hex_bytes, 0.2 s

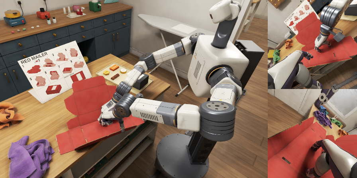R -102 847 721, -1 100 0, -83 -1 -56, 68, tips 11 6 124, 23 89 126, 6 89 125, -9 40 65, -21 40 58. L -55 698 571, 7 100 -7, 74 -9 -67, 92, tips 16 6 124, 24 -101 126, 6 -102 125, -10 -40 67, -21 -39 60. Base. Camera 1683, 3 63 77, 100 -5 0

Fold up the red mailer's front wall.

80080080080080080044A8008008008008008008008008008008008008008008007AC61E8C98457F788142E7FC7B28027FF8528087FF845801800800800800800800800800800
